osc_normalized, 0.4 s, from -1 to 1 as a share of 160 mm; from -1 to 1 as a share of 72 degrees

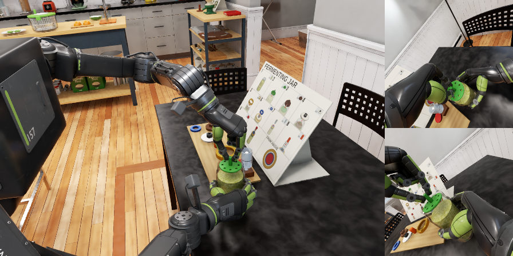R 520 20 90, 17 95 -27, 98 -17 0, 70, tips 15 5 124, 21 90 126, 4 91 125, -13 91 122, -28 87 109. L 522 21 180, 4 -4 -100, -87 49 -5, 0, tips 15 -35 124, 16 -55 125, 7 -45 63, -10 -42 56, -22 -41 51. Base. Camera 390 -559 610, 6 87 -50, 99 -10 -7

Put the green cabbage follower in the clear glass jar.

[0.000, 0.000, 0.000, 0.000, 0.000, 0.000, -0.15, 0.000, 0.000, 0.000, 0.000, 0.000, 0.000, 0.000, 0.000, 0.000, 0.000, 0.000, 0.000, 0.000, 0.000, 0.000, -0.001, -0.002, -0.061, 0.000, 0.000, 0.000, 1.00, 0.000, 0.000, 0.000, 0.000, 0.000, 0.000, 0.000, 0.000, 0.000, 0.000, 0.000, 0.000, 0.000, 0.000, 0.000, 0.000, 0.000, 0.000]
